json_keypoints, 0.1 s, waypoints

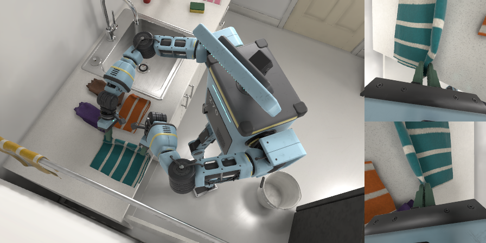R 561 -139 963, 23 45 -86, 59 64 49, 3. L 423 -22 957, 41 26 -87, -59 -65 -48, 11. Base. Camera 472 400 2173, -21 -38 -90, -94 34 7
{"right": {"points": [533.2, -192.9, 1066.4, 554.0, -146.2, 957.3, 567.4, -131.8, 968.4]}, "left": {"points": [373.6, -52.8, 1061.7, 414.0, -31.6, 949.7, 432.4, -11.5, 964.4]}, "base": [0.0, 0.0, 0.000]}

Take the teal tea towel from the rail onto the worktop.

{"right": {"points": [514.5, -215.3, 1042.5, 536.1, -167.4, 934.2, 547.9, -154.6, 944.1]}, "left": {"points": [353.8, -74.7, 1039.1, 396.7, -50.8, 929.0, 410.0, -36.3, 939.6]}, "base": [0.1, 0.1, 0.000]}
